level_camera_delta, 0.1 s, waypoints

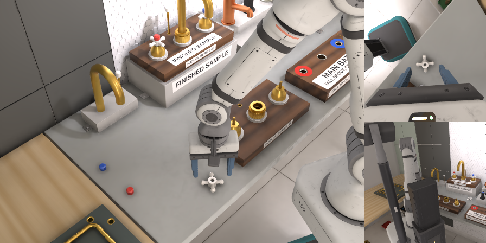R 51 837 649, 1 100 0, -100 1 -4, 72. Base. Camera 894, -2 71 70, 100 3 0

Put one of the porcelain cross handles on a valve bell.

R500522500500501500500 B501500500
